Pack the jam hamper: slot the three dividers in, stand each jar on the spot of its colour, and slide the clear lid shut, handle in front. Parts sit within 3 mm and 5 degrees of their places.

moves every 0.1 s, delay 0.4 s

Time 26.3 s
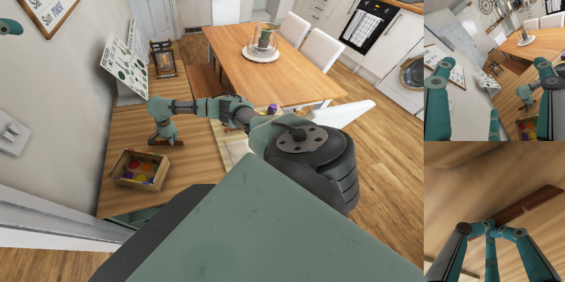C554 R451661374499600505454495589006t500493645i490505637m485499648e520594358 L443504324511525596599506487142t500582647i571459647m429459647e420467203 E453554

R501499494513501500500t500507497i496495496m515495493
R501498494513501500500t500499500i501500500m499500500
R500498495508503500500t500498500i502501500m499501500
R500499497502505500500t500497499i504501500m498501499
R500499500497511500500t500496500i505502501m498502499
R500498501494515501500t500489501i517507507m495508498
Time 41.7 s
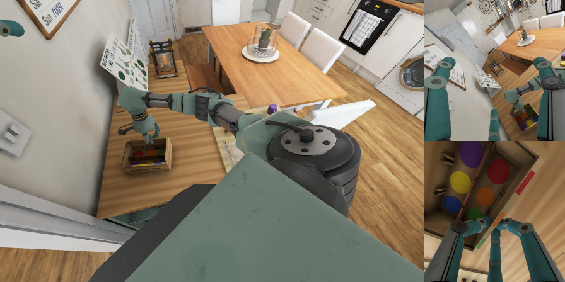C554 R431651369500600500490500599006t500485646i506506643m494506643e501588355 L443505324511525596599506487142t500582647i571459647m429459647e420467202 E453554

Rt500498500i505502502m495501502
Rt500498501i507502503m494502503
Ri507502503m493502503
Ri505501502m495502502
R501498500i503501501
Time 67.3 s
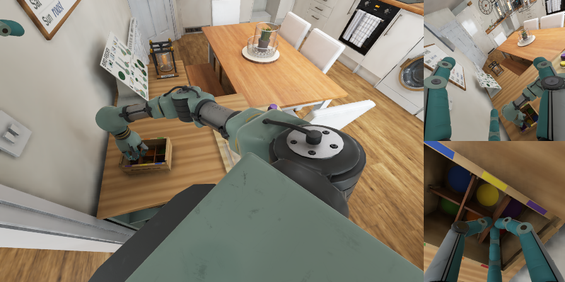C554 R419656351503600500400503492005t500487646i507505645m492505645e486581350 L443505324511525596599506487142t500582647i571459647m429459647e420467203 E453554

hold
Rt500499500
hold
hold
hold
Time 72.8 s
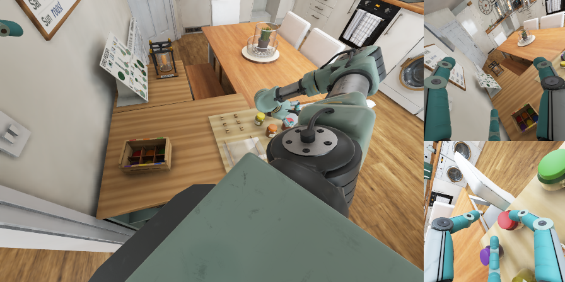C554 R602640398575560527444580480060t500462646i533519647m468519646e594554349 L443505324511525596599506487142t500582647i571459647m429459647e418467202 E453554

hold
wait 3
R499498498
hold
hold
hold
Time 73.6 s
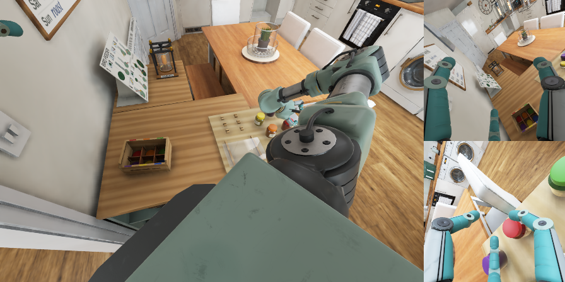C554 R604641399576559528445581480060t500462646i533519647m468519646e594554349 L443505324511525596599506487142t500582647i571459647m429459647e418467202 E453554

R499505498
R499512497
R499516497501500500500
R499515498
R500512499
R500509499t500504500i496498500m503498500
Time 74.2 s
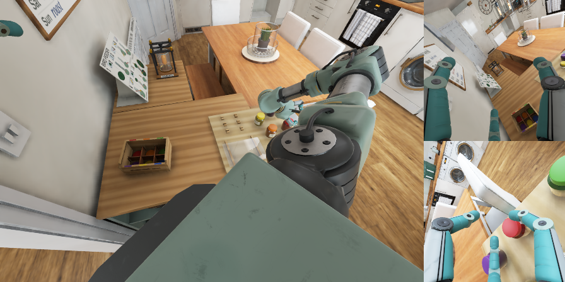C554 R603641398576559528445581480060t500462646i533519647m468519646e594554349 L443505324511525596599506487142t500582647i571459647m429459647e418467202 E453554

R500505498t500511500i489494500m510494500
R500502498t500512500
R500500498t500505500i496498500m504498500
Rt500500499i496498498m503499498
Rt500500499i494497497m506498498
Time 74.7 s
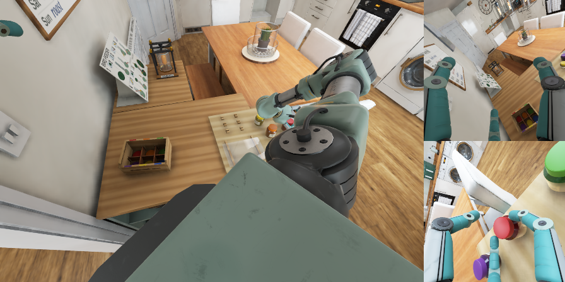C554 R603648398576559528445581480059t500462646i532519647m468518646e590558351 L443505324511525596599506487142t500582647i571459647m429459647e418467202 E453554

Rt500504499i491496497m509496498
Rt500505499i491496497m509496498
hold
hold
R500496499
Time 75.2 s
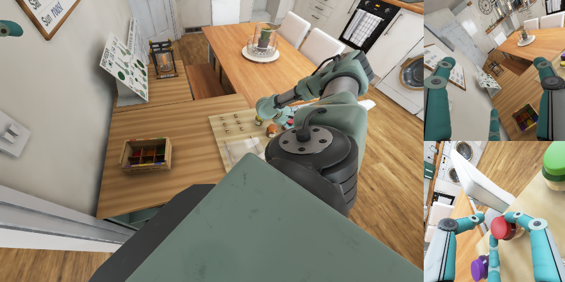C554 R603649398576559528445581480042t500473646i526514646m473514646e590558352 L443505324511525596599506487142t500582647i571459647m429459647e418467202 E453554

R500485499
R500471499
R499453498
R496443497500499500500
R481448496500494500500
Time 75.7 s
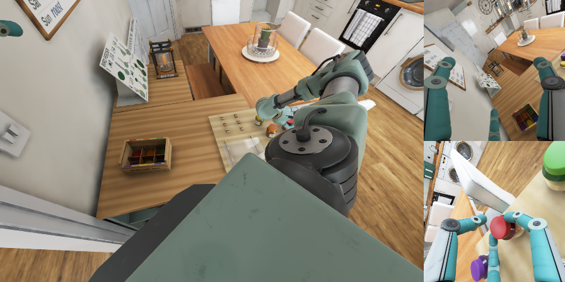C554 R603649398576559528445581480039t500476645i526513646m473513647e590558352 L443505324511525596599506487142t500582647i571459647m429459647e418467202 E453554

R463463495500489500500
R446480494500484500500
R438490494500482499500
R434496494500480500500
R434498493500480500500
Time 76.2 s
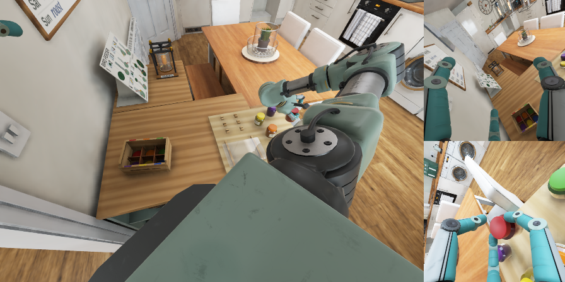C554 R599629398574559531445581478039t500476645i526513646m473513647e598550345 L443505324511525596599506487142t500582647i571459647m429459647e418467202 E453554

R435497492501480500500
R436497491501480500500
R436497490501480500500e469514520
R435498490500480500500
R434497490500480500500
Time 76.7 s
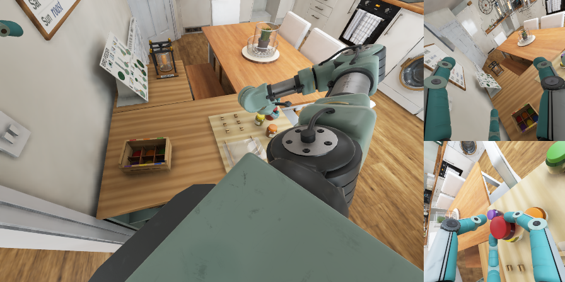C554 R571626396562559551454581463039t500476645i526513646m473513647e593553349 L443505324511525596599506487142t500582647i571459647m429459647e419467202 E453554

R435498490500480500500
R435498489500480500500
R436498487500480500500
R436498486500479500500e460511514
R436497486501479500500
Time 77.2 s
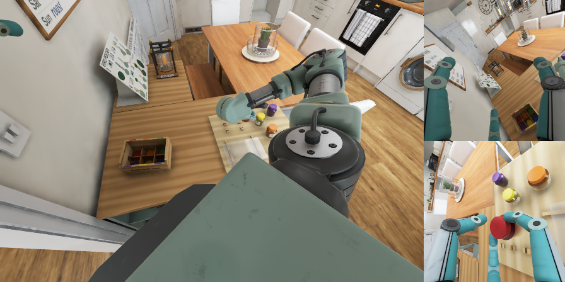C554 R541625393543559568468581451039t500476645i526513646m473513647e580560358 L443505324511525596599506487142t500582647i571459647m429459647e419467202 E453554

R436498485501479500500
R437498484500480500500
R437499483500480500500
R437499482500480500500
R437499481500479500500
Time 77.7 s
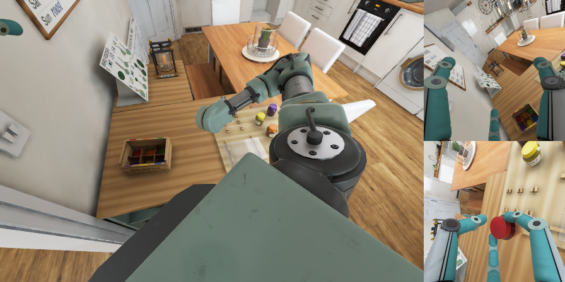C554 R511625389519558579486581443039t500476645i526513646m473513647e562565365 L443504324511525596599506487142t500582647i571459647m429459647e419467202 E453554

R438498481500479500500
R438498480500479501500e462501501
R439499479500479501500e461499500
R439499478500479501500
R439500478500479500500
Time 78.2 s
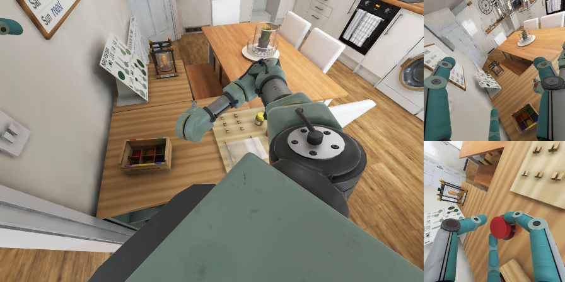C554 R481626382494559581505581442039t500476645i526513646m473513647e544570368 L443504324511525596599506487142t500582647i571459647m429459647e420467202 E453554

R439499477500479500500
R439499477500479500500
R439499476500479500500
R439500476500480500500e463491494
R440500476500480500500
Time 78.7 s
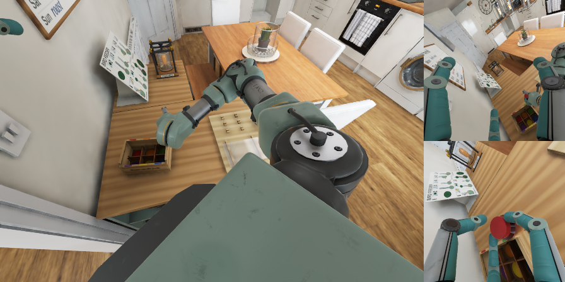C554 R449626373466558574525581447039t500476645i526513646m473513647e524571368 L443504324511525596599506487142t500582647i571459647m429459647e420467202 E453554

R443500477500480500500
R452499481500483501500
R465499485500487501500
R481498491
R493498496500497500500
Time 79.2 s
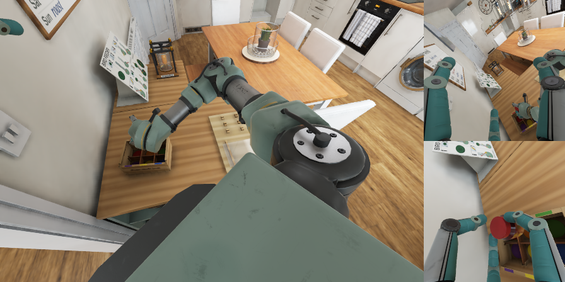C554 R424627363447559561539581456039t500476645i526513646m473513647e511569365 L443504324511525596599506487142t500582647i571459647m429459647e420467202 E453554

hold
hold
hold
hold
hold
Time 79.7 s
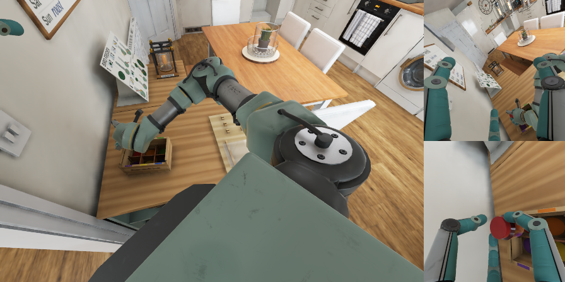C554 R411627358438558552545581463039t500476645i526513646m473513647e503567363 L443504324511525596599506487142t500582647i571459647m429459647e420467202 E453554

hold
hold
hold
R502500498
R502504498499500500500
R502516498
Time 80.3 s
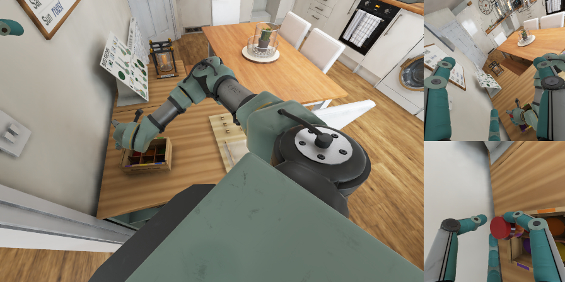C554 R411627359438558552545581463039t500476645i526513646m473513647e503567363 L443504324511525596599506487142t500582647i571459647m429459647e420467202 E453554

R501528499
R501537498
R501538498
R501534498
R501529499e495516492
R501520499
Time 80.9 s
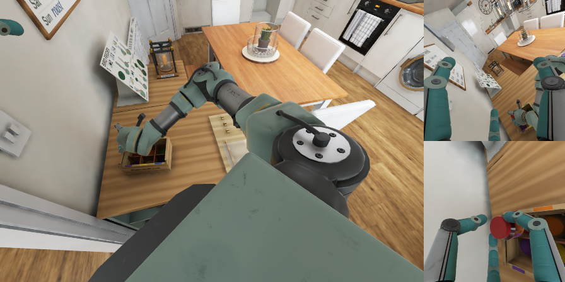C554 R411635358438559552545581462039t500476645i526513646m473513647e503571362 L443504324511525596599506487142t500582647i571459647m429459647e420467202 E453554

R501513499
R501507499
R501504499
R501500499
hold
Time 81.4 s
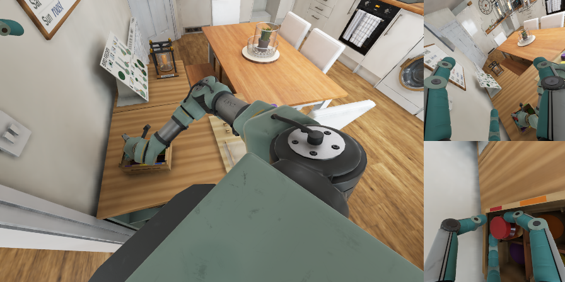C554 R411649358438559552545581462039t500476645i526513646m473513647e501580359 L443505324511525596599506487142t500582647i571459647m429459647e420467202 E453554

R501498499t500497501i495499499m505500499
R500497499t500492502i500503500m500503500
R500496499t500489502i504505501m496505500
Rt500491501i504505500m496506500
R501497499i504504500m496505500
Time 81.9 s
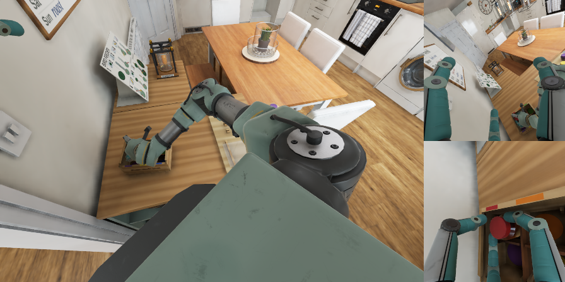C554 R412651358438559552545581462039t500476645i526513646m474512647e501581358 L443505324511525596599506487142t500582647i571459647m429459647e420467203 E453554

Ri502502500m498502500
R501498499
hold
hold
hold
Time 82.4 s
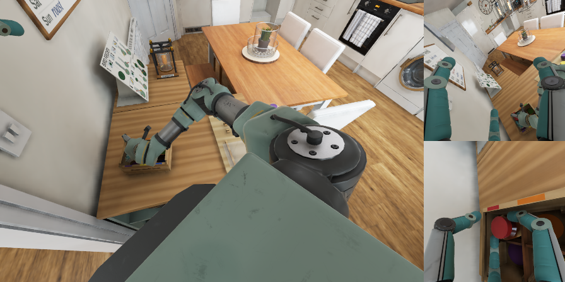C554 R411650358438559552545581462055t500465647i531518647m469518647e501581358 L443505324511525596599506487142t500582647i571459647m429459647e420467203 E453554

hold
hold
R502499499
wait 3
R503493497
R507487494
R513477489
R520470485
R531467489500501497500
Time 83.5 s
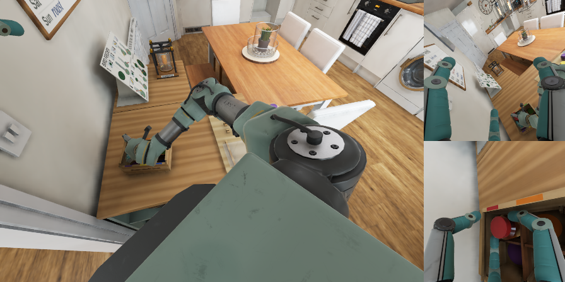C554 R412650358438559552545581462056t500465647i531518647m469518647e502581358 L443505324511525596599506487142t500582647i571459647m429459647e420467203 E453554

R542471497499501494500
R552481509498502491500
R557491517497503489500e539475517
R558497522497503488500
R558499523497503487500t500497500i502501500m498501500
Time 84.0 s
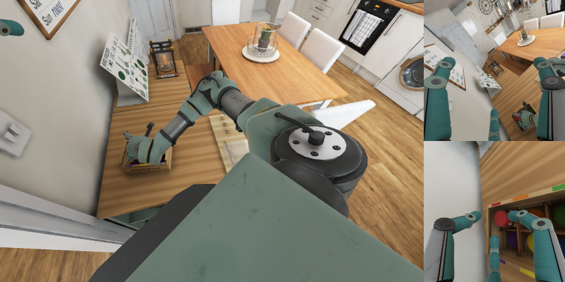C554 R421639354439560552546580462056t500465647i531518647m469518647e507577362 L443505324511525596599506487142t500582647i571459647m429459647e420467203 E453554

R559500522496503487500
R560499521496503487500t500498500
R560499520496503487500
R560499519497503486500
R560500517497503486500
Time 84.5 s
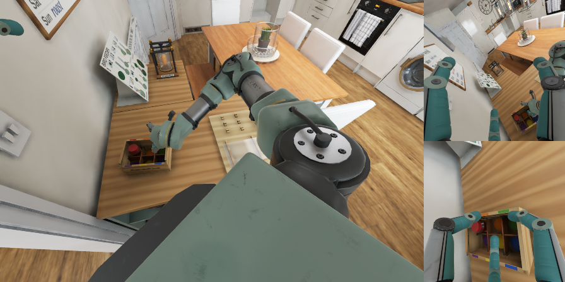C554 R446637362453572551558569456058t500463647i532519647m468519647e524567368 L443504324511525596599506487142t500582647i571459647m429459647e420467202 E453554

R560499516497503487500
R561500514497503487500
R561499513497503487500
R561500511497503486500
R561499510497503487500
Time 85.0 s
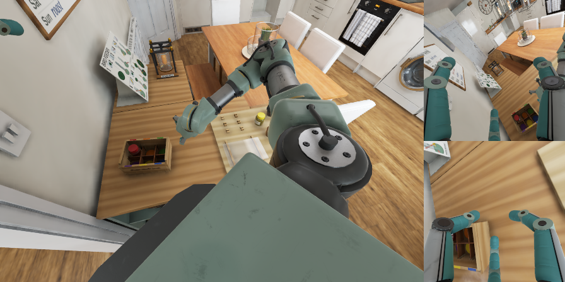C554 R477637372473584548569551449060t500462647i533519647m467519647e551557369 L443504324511525596599506487142t500582647i571459647m429459647e419467202 E453554

R562499508496503487500
R562500506496503487500
R563500504497503487500
R562500503497503487500
R563499501497503487500
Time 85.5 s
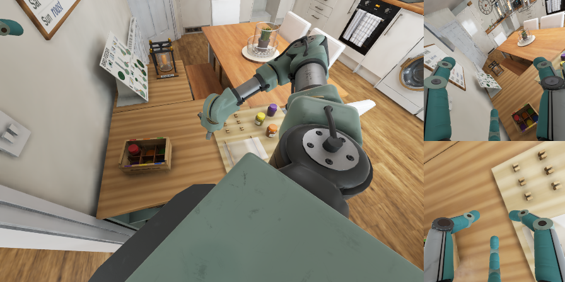C554 R502638377490589544575536444060t500462647i533519647m467519647e567554365 L443504324511525596599506487142t500582647i571459647m429459647e419467202 E453554

R563500499497503487500
R563500497497503487500
R562500495497503487500
R562500494497503487500
R562500493497503487500
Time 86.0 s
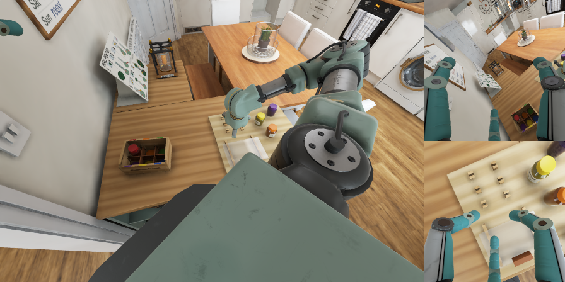C554 R532638379511591539578517439060t500462647i533519647m467519647e587553355 L443504324511525596599506487142t500582647i571459647m429459647e419467202 E453554

R563500492497503487500
R562500491497503487500e524497473
R562500490497503488500e523497472
R562500489497503488500e521498472
R562500488497503488500e518497474
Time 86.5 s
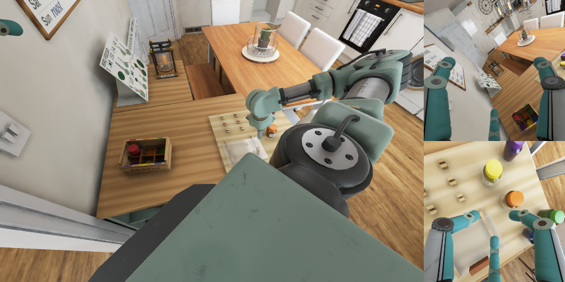C554 R561639377530589533576498435060t500462647i533519647m467519647e601553342 L443504324511525596599506487142t500582647i571459647m429459647e419467203 E453554

R562501487497502488500e516495475
R561501486497502488500e514494477
R559500487498502488500e511494480
R549500489498502490500e508496486
R536500492499502493500e505497491
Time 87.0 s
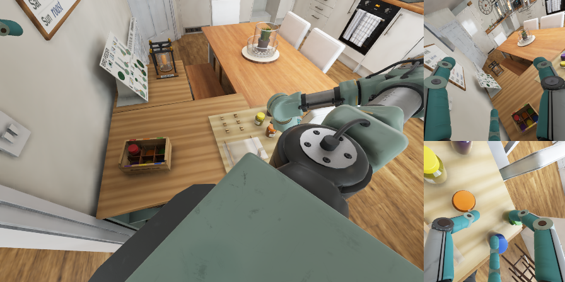C554 R589640372548584527571481433060t500462647i533519647m467519647e611551329 L443504324511525596599506487142t500582647i571459647m429459647e418467203 E453554

R520499495499501496500e502499496
hold
hold
hold
hold
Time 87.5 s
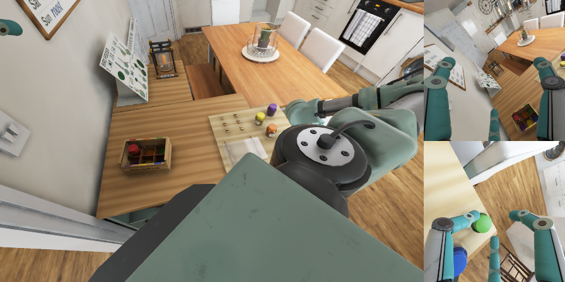C554 R613640367561576522565468431060t500462647i533519647m467519647e616549320 L443504324511525596599506487142t500582647i571459647m429459647e418467203 E453554

hold
hold
R499498498
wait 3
R499500500
R499502501501501500500
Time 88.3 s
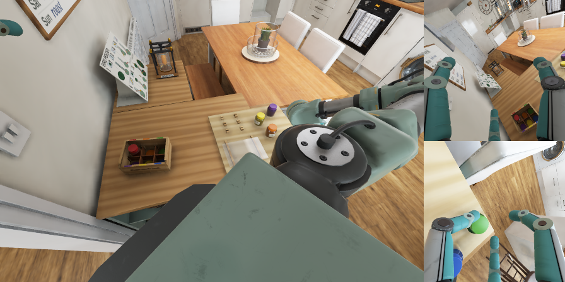C554 R613640367561576522565467432060t500462647i533519647m467519647e617549320 L443504324511525596599506487142t500582647i571459647m429459647e418467203 E453554

R499507501
R499512500
R499514500e491501517
R500514499e490499518
R500511499e490497517
R500508498t500504500i496497500m504497500e492499514
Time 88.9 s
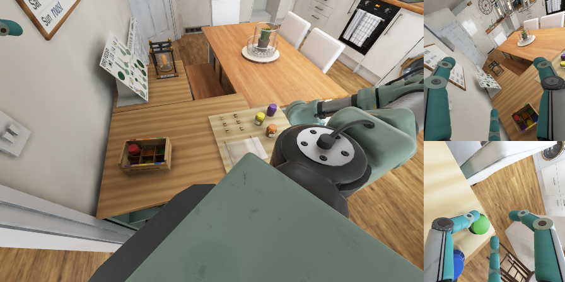C554 R613642367562576522565467431060t500462647i533519647m467519647e616549321 L443504324511525596599506487142t500582647i571459647m429459647e418467203 E453554

R500505498t500512500i489494500m511494500e494499511
Rt500512500i489494500m511494500e494499508
R500500499t500502499i497498499m503498499
R500499499t500502498i497498498m504496497
Ri498498498m505495497
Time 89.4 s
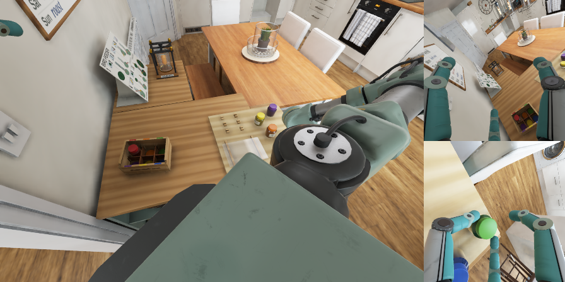C554 R613648368562576522564467431059t500463647i532519647m468519647e612549328 L443505324511525596599506487142t500582647i571459647m429459647e418467203 E453554

Rt500507498i495497498m507494497
Rm506494498
Rt500506499
hold
R500496498
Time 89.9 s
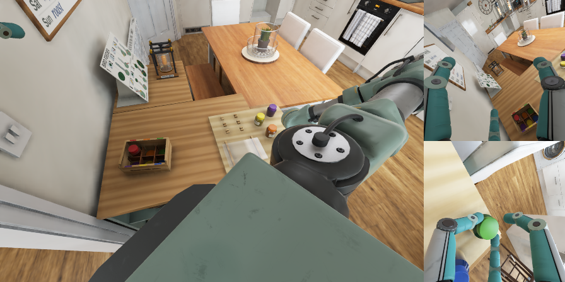C554 R613650368562576522564468431042t500469646i523513645m475516646e611549330 L443505324511525596599506487142t500582647i571459647m429459647e418468203 E453554

R500486498e503493495 Le500501502
R500472498
R500454498
R496444499
R480448501500498500500m505493498e508488483
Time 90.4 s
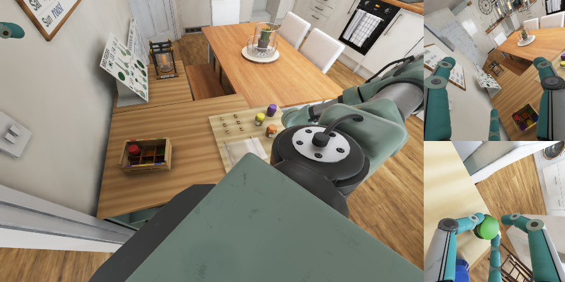C554 R613650368562576522565468431039t500470646i519511644m475517646e611549330 L443505324511525596599506487142t500582647i571459647m429459647e418468203 E453554

R462462504500496499500
R446479506500495499500
R438490508500494499500
R435496508500494500500
R435498506500494500500
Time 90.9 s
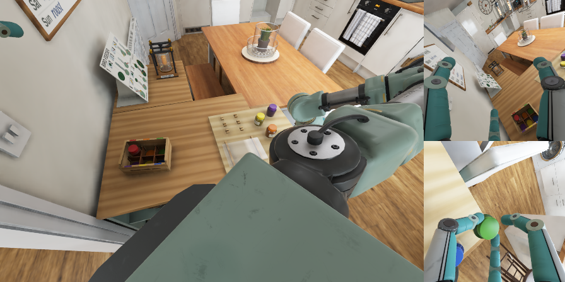C554 R610631368561576522565468431039t500470646i519511644m475516646e616541320 L443505324511525596599506487142t500582647i571459647m429459647e417468203 E453554

R435498504500495500500
R435498503501495500500
R435497503501495500500
R434497503500494500500
R434498503500494500500e445520538
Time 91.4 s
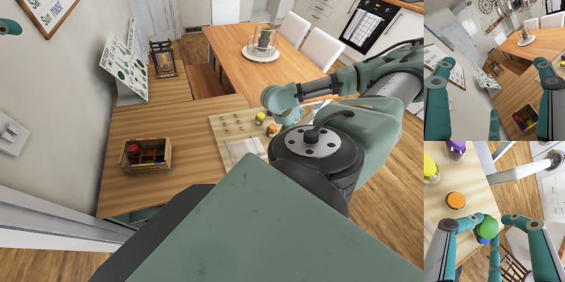C554 R584625372559576528571467437039t500470646i519511644m474516646e606545336 L443504324511525596599506487142t500582647i571459647m429459647e418467202 E453554

R434498501500494500500m505492498
R435497500501494500500
R435498498500494500500
R435499496500494500500e433504524
R435499495500494500500e429495521
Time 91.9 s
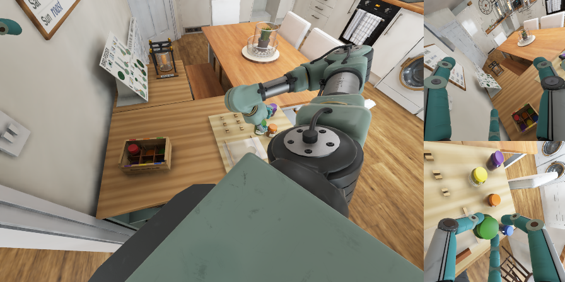C554 R554626374557576533576467444039t500470646i519511644m474516646e586556355 L443504324511525596599506487142t500582647i571459647m429459647e419467202 E453554

R435498494500494500500e427492516
R435499494500494501500e428492510
R435499492500494501500e430492505
R435499491500494501500e432495500
R435499490500494500500e436501496
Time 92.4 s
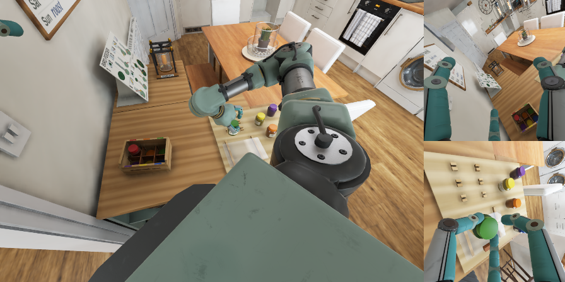C554 R521626374553575539581467452039t500470647i519511644m473515647e550557369 L443505324511525596599506487142t500582647i571459647m429459647e419467202 E453554

R436500488500494500500m507494497
R436500487500494501500
R436500486500494501500
R436500486500494501500
R436500485500494500500
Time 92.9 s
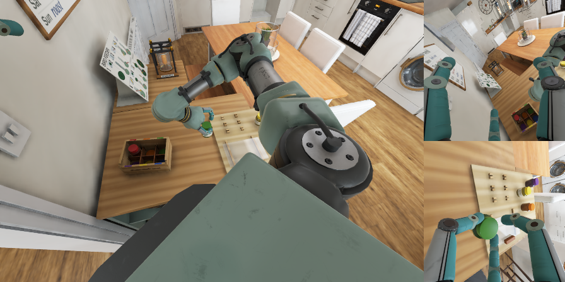C554 R495626372550575543585467459039t500470647i519511644m473515647e526555370 L443505324511525596599506487142t500582647i571459647m429459647e419467202 E453554

R437500485500494500500
R440500485500494501500e449507472
R450500487500495501500e458508474
R463499490
R480499494501498501500
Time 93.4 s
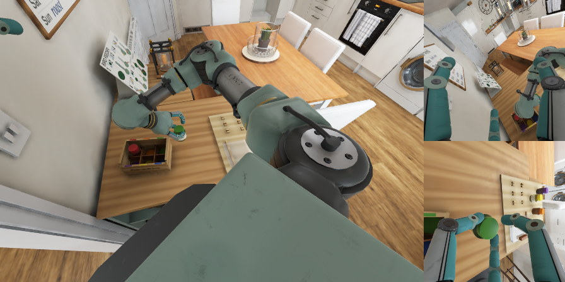C554 R465627367546575547588467467039t500470647i519511644m474515646e499557363 L443504324511525596599506487142t500582647i571459647m429459647e420467202 E453554

hold
hold
hold
R501498500500500500500
hold
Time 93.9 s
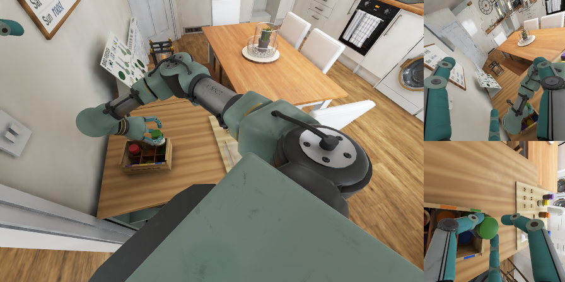C554 R444628362543575550590467472039t500470647i519511644m474515646e483560353 L444505324511525596599506487142t500582647i571459647m429459647e420467203 E453554

hold
R502502498500499500500
R502508498499499500500
R502518498
R502526499
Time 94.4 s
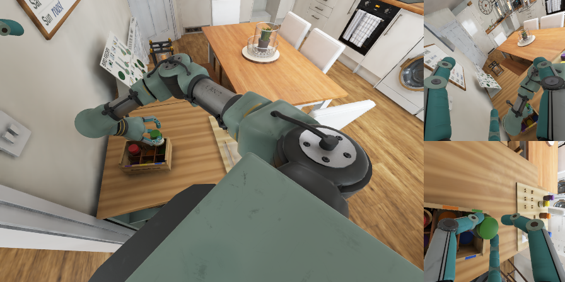C554 R444628362542575550590467472039t500470647i519511644m474515646e482560353 L444504324511525596599506487142t500582647i571459647m429459647e420467202 E453554

R501532498
R501532499
R501530498
R501527498
R501520498
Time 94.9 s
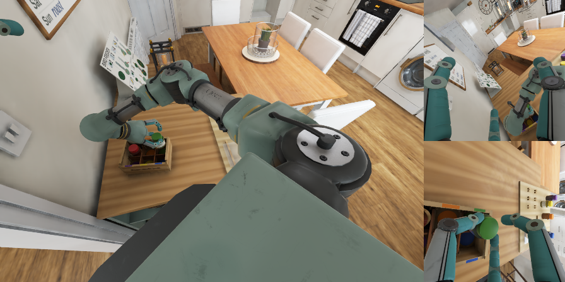C554 R444634362542576550591467474039t500470647i519511644m474515646e482565352 L443505324511525596599506487142t500582647i571459647m429459647e420467202 E453554

R501513499
R501507500
R501503499
hold
R501499499t500504499m504495499
